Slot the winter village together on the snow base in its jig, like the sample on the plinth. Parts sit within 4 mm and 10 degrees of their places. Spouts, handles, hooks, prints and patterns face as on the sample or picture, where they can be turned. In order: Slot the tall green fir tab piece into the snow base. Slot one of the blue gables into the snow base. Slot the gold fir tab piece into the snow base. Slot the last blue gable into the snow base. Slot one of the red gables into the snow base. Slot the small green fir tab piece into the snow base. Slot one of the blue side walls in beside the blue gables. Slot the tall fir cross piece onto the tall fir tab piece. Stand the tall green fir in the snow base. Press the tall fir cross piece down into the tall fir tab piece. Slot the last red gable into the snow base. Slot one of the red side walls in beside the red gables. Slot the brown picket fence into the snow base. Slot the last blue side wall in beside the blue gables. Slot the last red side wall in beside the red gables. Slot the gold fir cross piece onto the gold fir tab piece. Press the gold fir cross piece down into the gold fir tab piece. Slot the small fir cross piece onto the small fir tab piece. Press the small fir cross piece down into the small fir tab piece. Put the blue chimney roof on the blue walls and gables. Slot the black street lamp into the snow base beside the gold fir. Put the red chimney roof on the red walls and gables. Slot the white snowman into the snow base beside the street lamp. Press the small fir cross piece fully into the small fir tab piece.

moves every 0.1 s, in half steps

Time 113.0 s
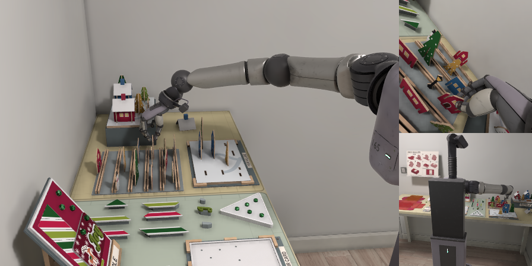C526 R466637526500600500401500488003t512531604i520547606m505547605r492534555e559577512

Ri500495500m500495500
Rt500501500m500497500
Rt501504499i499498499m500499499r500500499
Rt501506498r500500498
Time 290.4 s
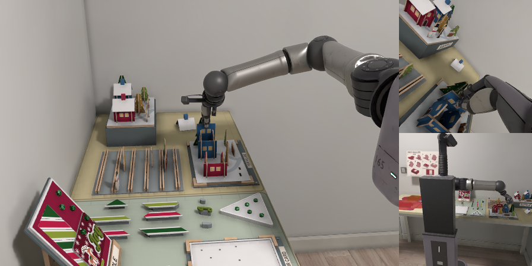C526 R508627532497600506496494600000t512533605i520543606m505545606r491537547e584563505

R500504497500502500500
R500508497
R501510498
R501512498
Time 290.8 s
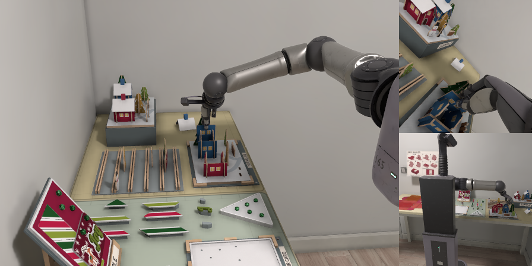C526 R508629532497600506497494600000t512533605i520543606m505545606r491537547e583564505

R501514498
R500514497
R500514497
R500518497
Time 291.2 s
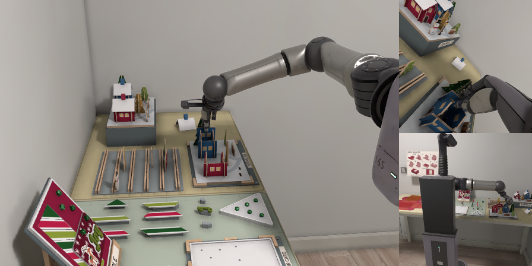C526 R508631532497600506497494600000t512533605i520543606m505545606r491537547e583564505

R501522498
R501526498
R500526497
R500528497
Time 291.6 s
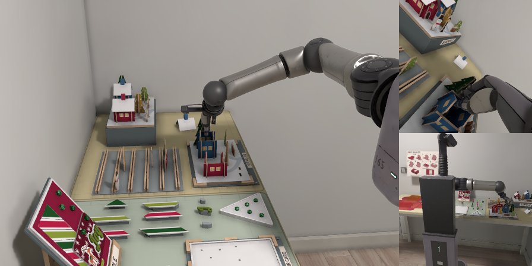C526 R508635532497600506497494600000t512534605i520543606m505545606r491537547e582565505

R501526498
R501524498
R501518498
hold
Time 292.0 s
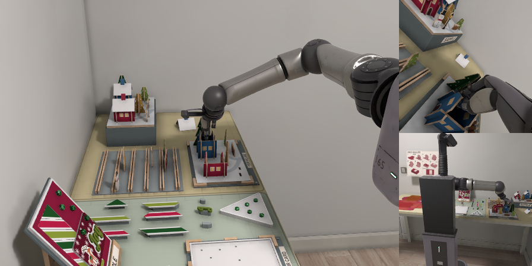C526 R508638532497600506497493600000t512534605i520543606m505545606r491537547e580565504

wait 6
R500504497t501507498i499495499m500496499
R500500497t500501500i500499500m500499500
Rt500499500i500501500m500501500
Rt500498500i500504501m500503500
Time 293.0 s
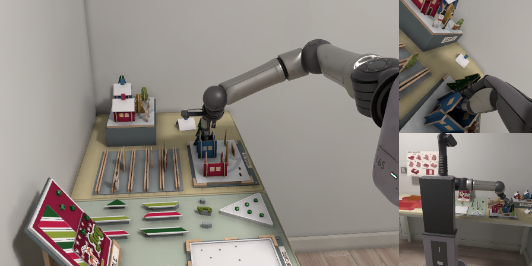C526 R508638532497600506497493600000t512532605i520544606m505545606r491537547e580565504

R500500497t500497499i500507501m500504499
R500498497t500493499i500511499m500508499r500499502
R501484498t501494500i500512500m500506500r500498505
R501468498t501497500i500507499m500503500r500498505
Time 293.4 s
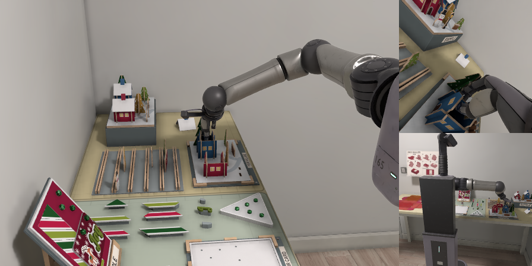C526 R508638532497600506497494600013t512526604i520552606m505552605r491535549e580565504

R501444498i500501499r500498505
R498430496500498500500r500499504
R490426493501486498500
R479436485500470497500i500499500r500500502
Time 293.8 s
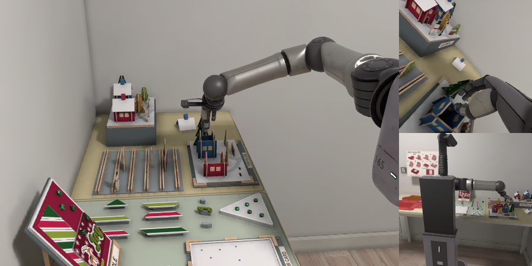C526 R508629531497600506495494600014t513526604i520553605m505553605r491534554e583564505

R473454480498458499500
R468474476498452499500
R466488475498450499500
R463496476498450499500
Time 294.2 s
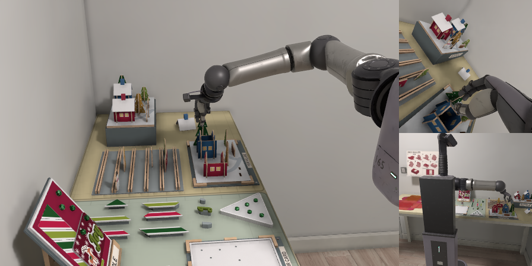C526 R503623528497600505472495596014t513526604i520553605m505553605r491534555e586563505

R464502474498450499500
R464506474498450499500
R464510474498448499500
R466514475498448499500
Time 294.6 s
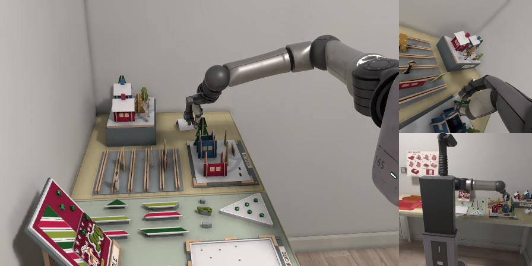C526 R497624524497600503447496585014t513526604i520553605m505553605r491534555e586563505

R465516477498448499500
R465516477500450500500
R464516474500450500500
R464516474501450498500
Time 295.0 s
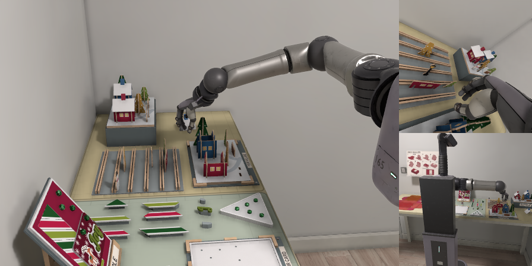C526 R492627521497600501426497567014t513526604i520553605m505553605r491534555e584563505

R464518474500450497500
R463516476500450497500
R464516474498448499500
R464516474498448499500
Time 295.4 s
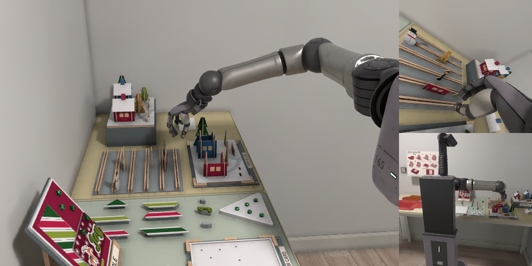C526 R486630517498600500411498545014t513526604i520553605m505553605r491534555e580565504

R464516474501448498500
R464518474501448498500
R464520474501448498500
R465524477501452498500
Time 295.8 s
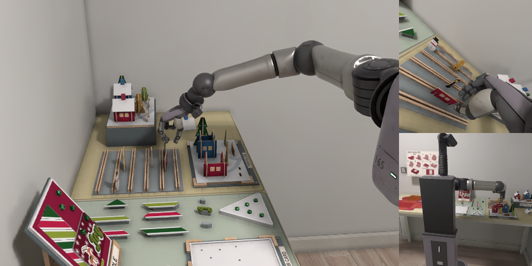C526 R481633513500600499402500518014t513526604i520553605m505553605r491534555e575566503

R473528480501460498500e463524486
R481530486502472501500
R490524490
hold
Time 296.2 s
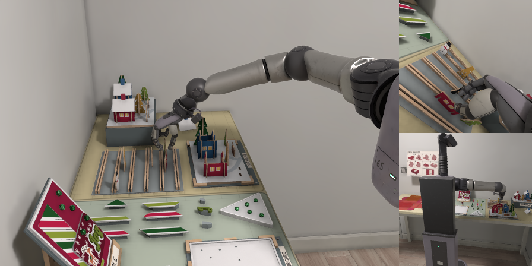C526 R477637511500600500400500500014t513526604i520553605m505553605r491534555e570569501

hold
hold
hold
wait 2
R504504498
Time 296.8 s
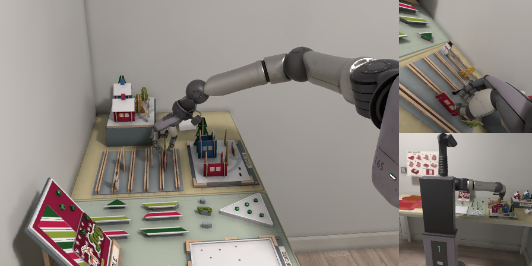C526 R477638511499600500400499499014t513526604i520553605m505553605r491534555e570570501

R506512499500498497500
R506524499
R504530498
R501528498
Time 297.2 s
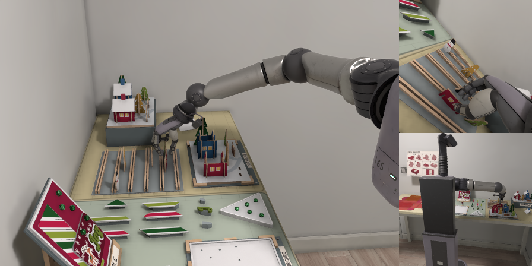C526 R477642511501600500400501499014t513526604i520553605m505553605r491534555e569571501

R501520496
hold
R501504498
hold
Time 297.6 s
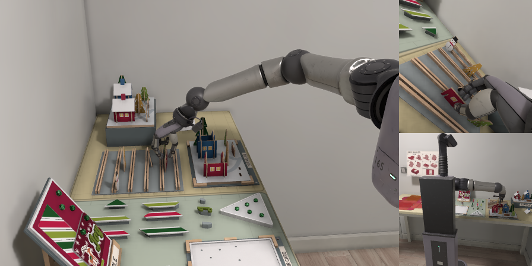C526 R477644511501600500400501499014t513526604i520553605m505553605r491534555e568571501

hold
hold
hold
Rt500504500i500496500m500496500
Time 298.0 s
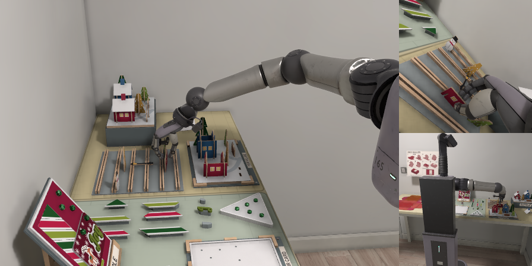C526 R477644511501600500400501499014t513526604i520553605m505553605r491534555e568571501

Ri500495500m500495500
Rt500505500i500494500m500495500
Rt500504500i500494500m500495500
Rt500504500i500494500m500495500
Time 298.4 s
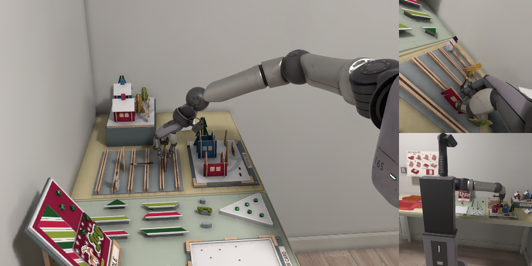C526 R477644511501600500400501499002t513531605i520546606m505546605r491534555e568571501

Rt500504500m500495500
Rt500502499i500498499m500499499
Rt501506497i499497498m500498498r500500498
hold
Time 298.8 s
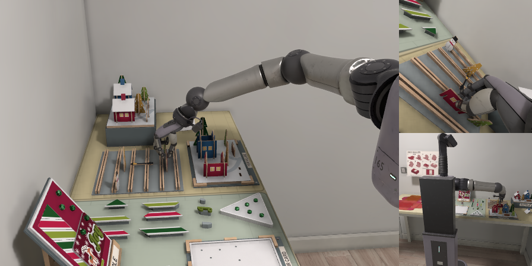C526 R477644511501600500400501499000t513532604i520544605m506545605r491534554e568571501

Rt501507498i499497499m500497499r500500497
hold
hold
Ri499496499r500501498
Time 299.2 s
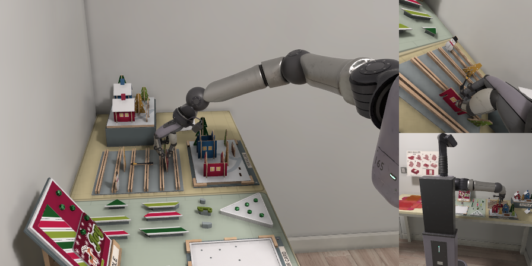C526 R477644511501600500400501499000t513533604i520544606m506545605r491534552e568571501

hold
hold
R501484498t501510497i499494498m499495498r500501498
R504468498502504501500t501513496i499493497m499494497
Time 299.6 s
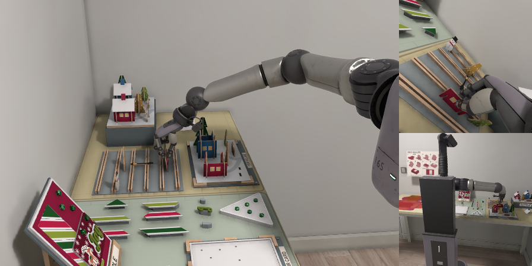C526 R477643511501600500400501499000t513533604i520544606m506545605r491535550e568571501

R515454496502516501500t501513495r500501498
R528450493502530501500i498493497m499493496r500501498
R539454491499542502500
R541460491500550503500
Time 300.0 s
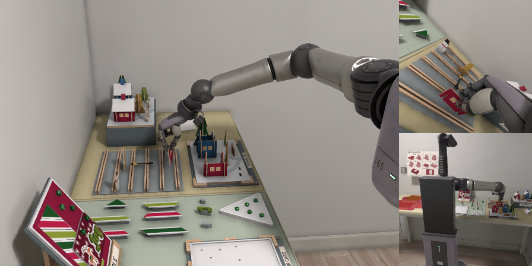C526 R482636510500600500401500514000t513533604i520543606m505544605r491536547e574568503

R544466490500552503500
R541468491500552503500
R543470492500552503500e539480508
R543472492500554503500e534482508
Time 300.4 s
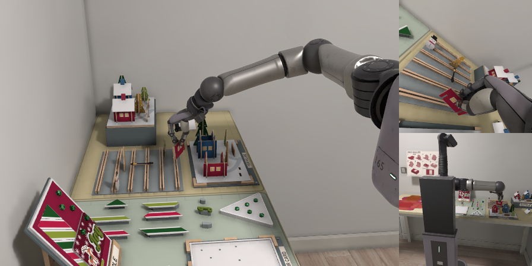C526 R488632509499600501409499541000t513533604i520543606m505544605r491536547e581565505

R544472490500554503500e531482505
R544472490500554503500e526486504
R544472490500552503500e524488500
R544472490500552503500e520492500
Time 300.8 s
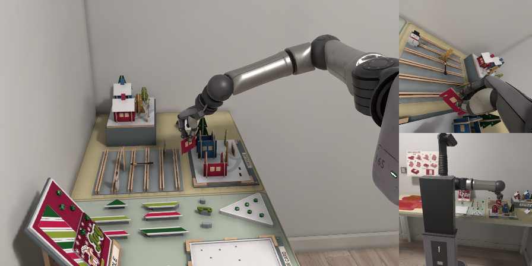C526 R495628508498600501424498565000t513533604i520543606m505544605r491536547e585563505

R544472490502552501500e516494499
R544472490502552501500e512496501
R544472490502552501500e508494499
R543472492502552501500
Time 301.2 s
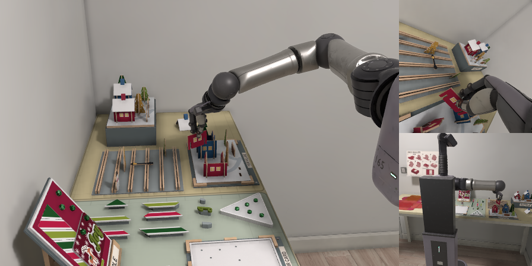C526 R502623507497600502445497583000t513533604i520543606m505544605r491536547e588562505

R545474493502552501500
R546476491502552501500
R544482490502552501500
R543492489503550500500
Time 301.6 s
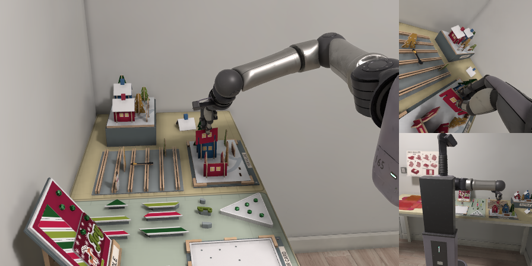C526 R509620506497600504470496595000t513533604i520543606m505544605r491536547e588561505

R536514492503544500500
R528532493503534500500
R518540496
R510538497
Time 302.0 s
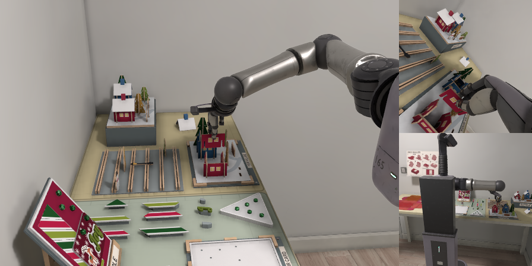C526 R513625505498600505487495599000t513533604i520543606m505544605r491536547e586562505

R504526498500504500500
hold
hold
hold
hold
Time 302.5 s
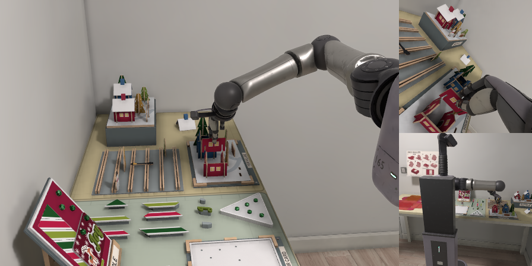C526 R513627505498600505489495599000t513533604i520543606m505544605r491536547e585563505

hold
Rt502513495i498492497m500494497
hold
hold
R501500496506506499500
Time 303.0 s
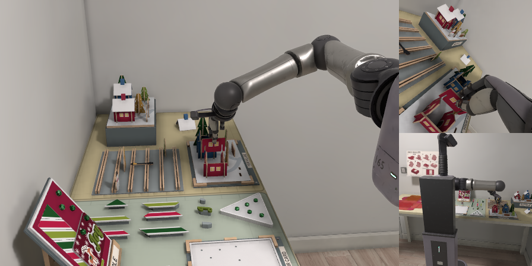C526 R513627505498600505488495599000t513533604i521543606m506544605r491536547e585563505

R502504494510510500500
R500508493510510500500
R499512494
R501510496
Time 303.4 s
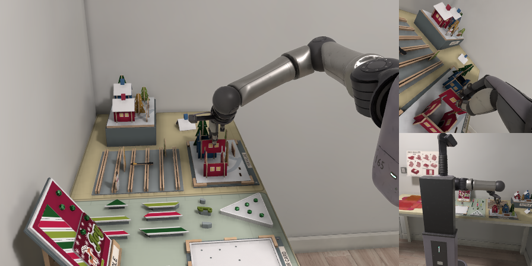C526 R513628505499600509493490599000t513533604i521543606m506544605r491536547e583564505

hold
hold
hold
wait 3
R500500500500504500500
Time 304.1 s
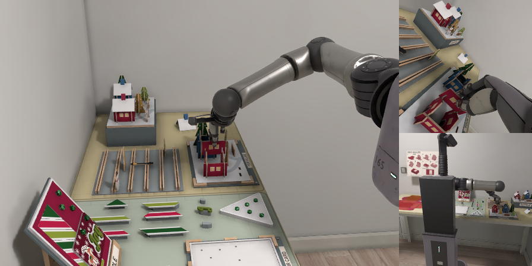C526 R514629505499600510493490599000t513533604i521543606m506544605r491536547e582564505

R500500500499506502500
R501502498
R500506497500504500500
R500510497
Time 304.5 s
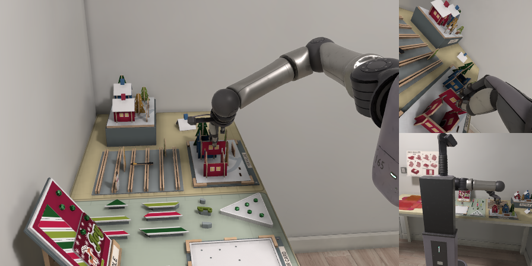C526 R514630505498600509496490599000t513533604i521543606m506544605r491536547e582564505

R501512498t503513495
R501514498
R501514498
R501514498
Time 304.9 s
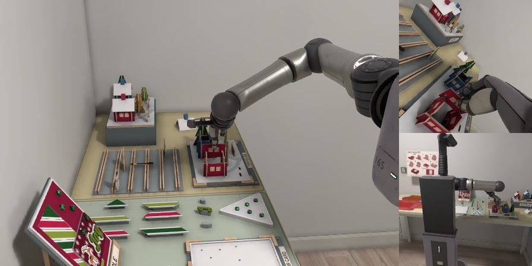C526 R514632505499600510497490599000t513533604i521543606m506544605r491536547e581565505

R501514498
hold
R500506497
hold
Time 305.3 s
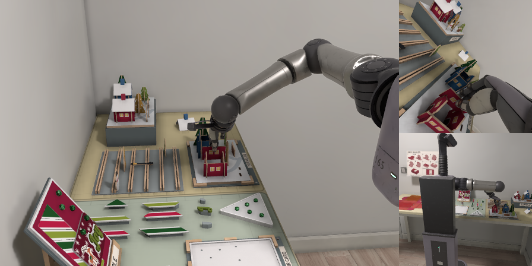C526 R514634505499600510497490599000t513533604i521543606m506544605r491536547e580565504

hold
hold
hold
hold
R500502500497498500500
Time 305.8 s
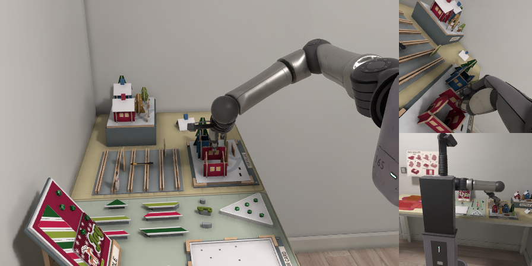C526 R514634505499600510496490599000t513533604i521543606m506544605r491536547e580565504

R500504500494498501500
R500508500
R500510500
R500514500
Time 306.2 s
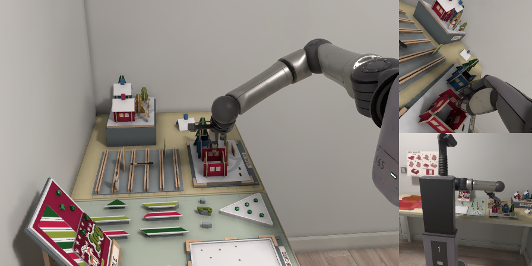C526 R514635505498600507496493600000t513533604i521543606m506544605r491536547e581565504

R501514498
R501514498
R501514498
R501518498
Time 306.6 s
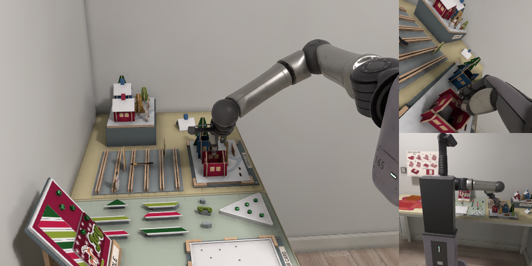C526 R514638505498600507496493600000t513533604i521543606m506544605r491536547e580565504

R501522498
R501528498
R501528498
R501522498
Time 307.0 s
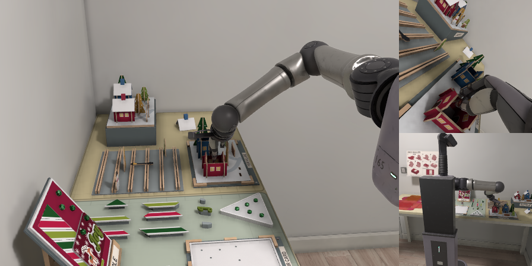C526 R514642505498600507496493600000t513533604i521543606m506544605r491536547e579566504

R500516497
R500510497
hold
R500508500
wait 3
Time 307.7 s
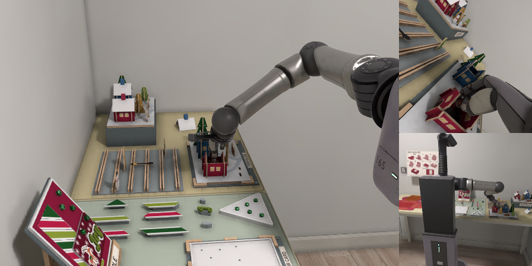C526 R514643505498600507496493600000t513533604i521543606m506544605r491536547e578567504

hold
R501504498t501507498i498496499m499497499
R501500498t500501500i500501500m500499500
Rt500498500i500501500m500501500
Rt500497500i500503500m500503500
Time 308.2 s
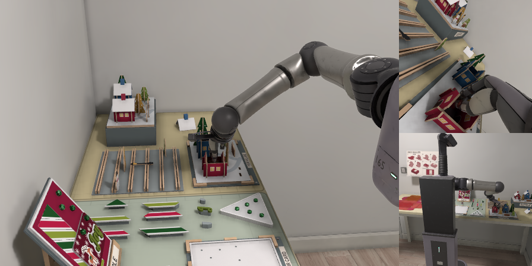C526 R514642505498600507496493600001t513531605i520543606m506545605r491536547e579567504

Rt500497500i501507501m500504500
R500498497t500494500i501511499m500507500r500499502
R500488497i501512498r500499504
R500474497t500498500i500507498r500499504
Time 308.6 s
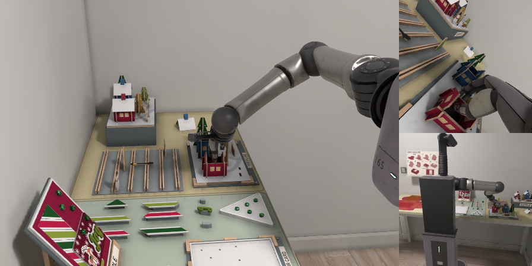C526 R514642505498600507496493600014t513525604i521552605m506552605r491535550e579567504

R501458498i500502500r500499505
R501442498
R500426500r500499503
R498414499
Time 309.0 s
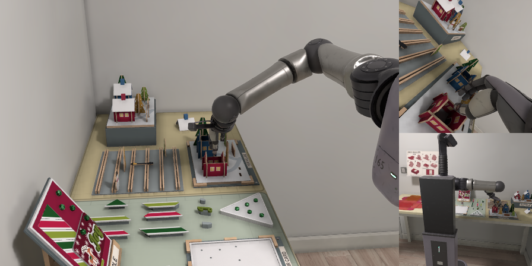C526 R514633505498600507496493600014t513526605i520553605m506552605r491534555e581565505

R500408497
R500410497
R501434498
hold
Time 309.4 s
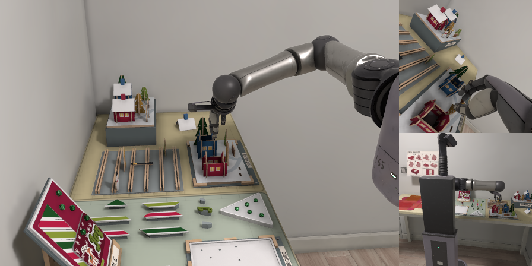C526 R514621505498600507496493600014t513526605i520553605m506552605r491534555e585563505

hold
hold
hold
hold
B500497500
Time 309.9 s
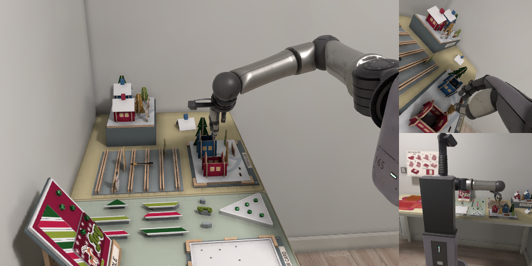C526 R514620505498600507496493600014t513526605i520553605m506552605r491534555e585563505

B501487500
B503472500
B504457499
B505447499
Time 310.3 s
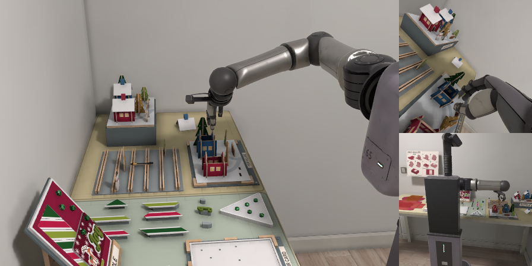C526 R512620517498600508496492600014t513526605i520553605m506552605r491534555e583563515

B506441499
B506438499
B506440499
B505446500
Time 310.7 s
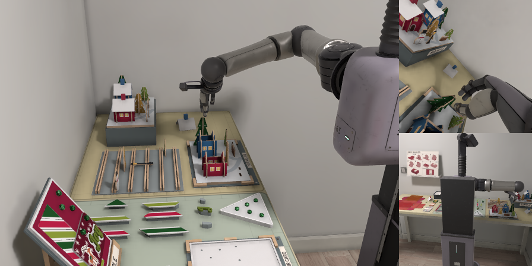C526 R506620544498600507496493600014t513526605i520553605m506552605r491534555e578563540

B504456500
B503468500
B502482499
hold
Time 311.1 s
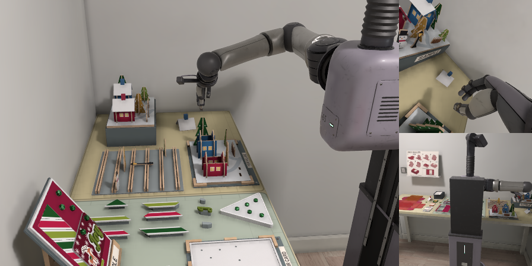C526 R504620556498600507496493600014t513526605i520553605m506552605r491534555e575563555

hold
hold
hold
hold
